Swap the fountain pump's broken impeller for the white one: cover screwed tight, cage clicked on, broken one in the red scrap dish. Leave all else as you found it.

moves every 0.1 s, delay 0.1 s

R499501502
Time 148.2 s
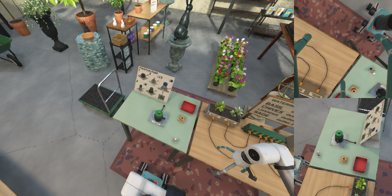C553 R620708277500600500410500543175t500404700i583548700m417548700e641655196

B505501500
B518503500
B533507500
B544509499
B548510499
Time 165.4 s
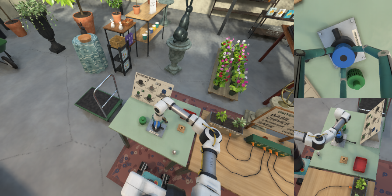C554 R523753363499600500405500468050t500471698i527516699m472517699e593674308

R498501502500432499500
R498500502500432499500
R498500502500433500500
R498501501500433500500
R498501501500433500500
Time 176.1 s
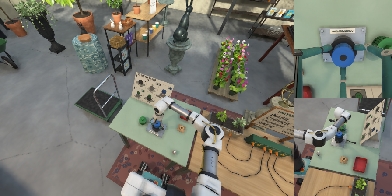C554 R523752362500600500448500585066t500461699i534520699m466520700e593666310

R499501502499560500500
R498501502499565500500
R498501502500566500500
R499502502500566500500
R499502502500567500500
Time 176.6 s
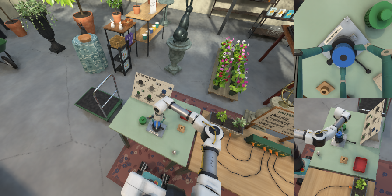C554 R523752362500600500527500596066t500461699i534519699m466520700e592667310

R499502502500567500500
R499502502500567500500
R499502502500566500500
R500501502500566500500
R500501503500566500500
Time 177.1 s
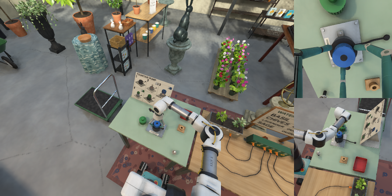C554 R522752362500600500596500527066t500461699i534519699m466520700e592669310

R499501503500567500500
R499502503500567500500
R499502502499567500500
R500502502499566500500
R501502502500566500500
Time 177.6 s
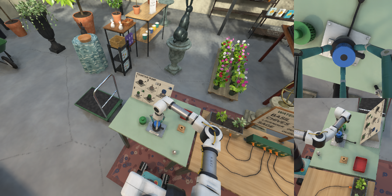C554 R522752363500600500574500432066t500461699i534519699m466520700e592670310

R501502502500566499500
R500501502500567500500
R500501502499567500500e502499499
R500502501500566500500
R500502501500566500500
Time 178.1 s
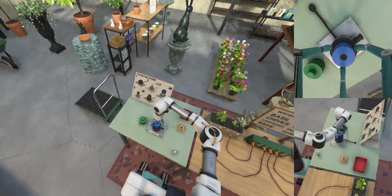C554 R523752363500600500481500402066t500461699i534519699m466520700e592672309

R500502501500566500500
R500502501499567500500
R500502501499567500500
R500502501499563500500
R500501501500544500500
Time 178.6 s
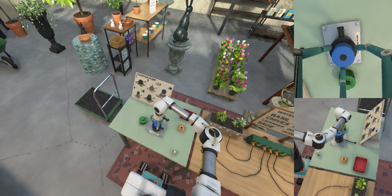C554 R523752363500600500406500465066t500461699i534519699m466520700e593673309

hold
R499501502500507500500
R499502502
hold
Rt500503500i498499500m502499500
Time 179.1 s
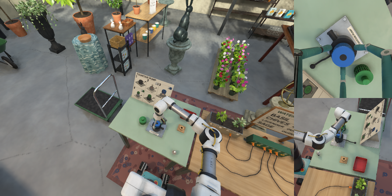C554 R523752363500600500400500503066t500461699i534519699m466520700e593674309

Rt500505500i496498500m504498500
Rt500505500
Rt500505500i496498500m504497500
Rt500505500i496498500m504497500
Rt500501500i496498500m504497500
Rt500501500i499499500m502499500
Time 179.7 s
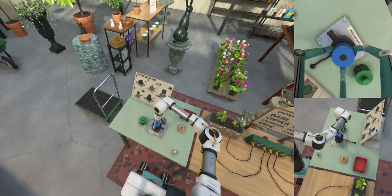C554 R523752363500600500400500503053t500467699i528516699m471517700e593674308

Rt500518495i479487494m522487493
Rt500535488i459476483m542476482
Rt500546481i446469471m555468471
R500501502500496500500t500545482i446469472
R499501502500477500500t500543483
R499501503500456500500m554466472
R498501503500440500500
R498501503500435499500
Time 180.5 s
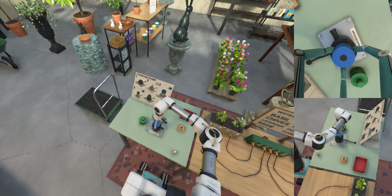C554 R523752363499600500402499480050t500470698i527517699m472518699e593674308

R498501503500433499500
R498500503500433500500
R498500502500433500500
R498501502500434500500
R497501502500434500500
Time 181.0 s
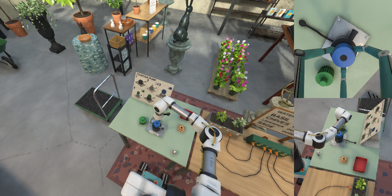C554 R523752363499600499465499406050t500470698i527517699m472518699e592672309

R497501501500434500500
R498500501500433500500t500542484m553465471
R498500501500433500500
R498501501500433500500
R498501500500433500500
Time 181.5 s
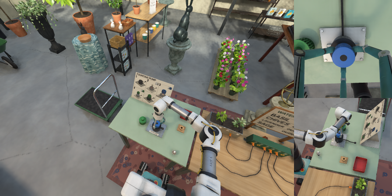C554 R522752363500600499561499421050t500470698i527517699m472517699e591670310

R499501500500433501500
R499500500500434501500
R499500500499434501500
R499501500500434500500
R499501500500433500500
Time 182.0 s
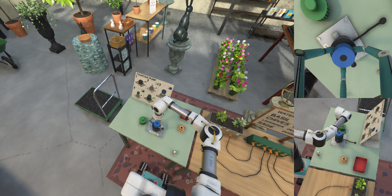C554 R522752362501600500599499510050t500470698i527517699m472517699e591668310

R500500500500433500500
R500500501499433500500
R501501501499434500500
R501501501499434500500
R501500501499434501500
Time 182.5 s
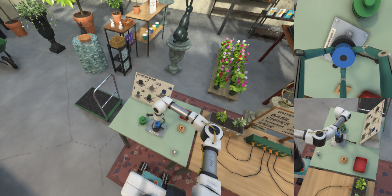C554 R522752362501600500543499590050t500470698i526517699m472517699e592667310

R501500502499433500500
R501501502499437500500
R500501502499456500500
R500501502499478500500
hold
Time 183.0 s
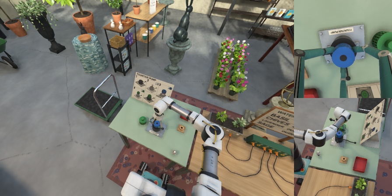C554 R523751362500600500453500588050t500470698i526517699m472517699e593666310

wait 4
Rt500522494i471482490m529481490
Rt500501500i500500501m500500501
Rt500499500i501500500m499500500
Rt500499500i501501500m499501500
Rt500499499i501501499m499501499
R499501502500499500500t500498500i501501500m498501500
Rt500495500i504502500m496502500
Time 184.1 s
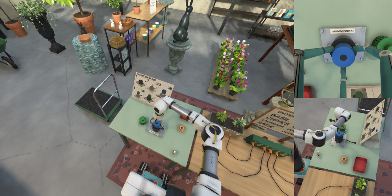C554 R523751362500600500448500585056t500467698i529518699m470519699e593666310

Rt500494501m497501500
Rt500496501
Ri502500500
hold
hold
R499502502500512500500
